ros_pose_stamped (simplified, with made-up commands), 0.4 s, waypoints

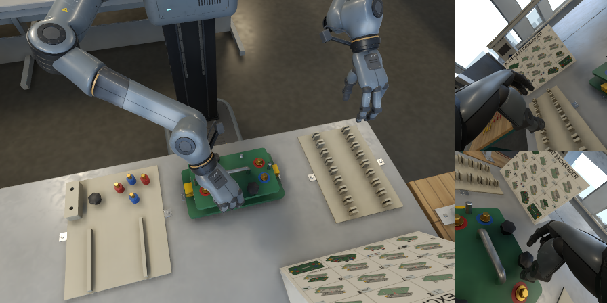R 670 -33 93, 0 0 -100, 87 50 0, 35, tips 12 8 123, 26 75 125, 6 44 75, -13 40 67. L 558 337 240, 18 0 -98, -98 0 -18, 67, tips 16 -5 124, 27 -88 125, 6 -88 125, -13 -40 67. Base. Camera 941 -109 803, -50 14 -86, 24 97 2
right_pose: {position: {x: 0.6699, y: -0.0333, z: 0.0933}, orientation: {x: -0.499, y: -0.866, z: 0.002, w: 0.000}}
right_gripper: {position: 0.0348}
right_thumb: {thumb_x: 0.0121, thumb_y: 0.0080, thumb_z: 0.1234}
right_index: {index_x: 0.0261, index_y: 0.0748, index_z: 0.1250}
right_middle: {middle_x: 0.0056, middle_y: 0.0437, middle_z: 0.0749}
right_ring: {ring_x: -0.0131, ring_y: 0.0400, ring_z: 0.0666}
left_pose: {position: {x: 0.5584, y: 0.3371, z: 0.2396}, orientation: {x: -0.705, y: 0.703, z: -0.064, w: 0.064}}
left_gripper: {position: 0.0670}
left_thumb: {thumb_x: 0.0165, thumb_y: -0.0048, thumb_z: 0.1236}
left_index: {index_x: 0.0273, index_y: -0.0883, index_z: 0.1248}
left_middle: {middle_x: 0.0056, middle_y: -0.0882, middle_z: 0.1247}
left_ring: {ring_x: -0.0131, ring_y: -0.0404, ring_z: 0.0667}
base: {forward: 0.0000, left: 0.0000, turn_left: 0.000}

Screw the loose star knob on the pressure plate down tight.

right_pose: {position: {x: 0.6584, y: -0.0388, z: 0.0938}, orientation: {x: -0.359, y: -0.933, z: 0.006, w: 0.001}}
right_gripper: {position: 0.0286}
right_thumb: {thumb_x: 0.0168, thumb_y: 0.0158, thumb_z: 0.1235}
right_index: {index_x: 0.0261, index_y: 0.0774, index_z: 0.1250}
right_middle: {middle_x: 0.0056, middle_y: 0.0437, middle_z: 0.0750}
right_ring: {ring_x: -0.0133, ring_y: 0.0402, ring_z: 0.0662}
left_pose: {position: {x: 0.5574, y: 0.3400, z: 0.2394}, orientation: {x: -0.705, y: 0.703, z: -0.064, w: 0.063}}
left_thumb: {thumb_x: 0.0166, thumb_y: -0.0049, thumb_z: 0.1236}
left_index: {index_x: 0.0275, index_y: -0.0883, index_z: 0.1248}
left_middle: {middle_x: 0.0056, middle_y: -0.0884, middle_z: 0.1247}
left_ring: {ring_x: -0.0131, ring_y: -0.0404, ring_z: 0.0668}
base: {forward: 0.0000, left: 0.0000, turn_left: 0.002}
